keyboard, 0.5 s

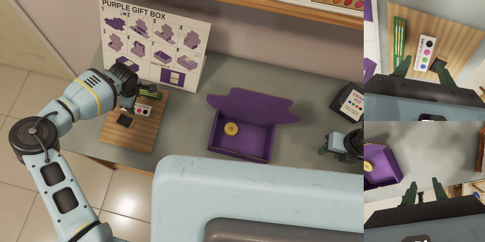R 464 766 150, 0 100 -1, 96 -1 -27, 40. L -180 897 372, 0 100 -1, -24 -1 -97, 65. Base. Camera 977, 0 95 32, 100 0 0

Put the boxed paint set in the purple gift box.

L> d11 f36 s3 e1 x8
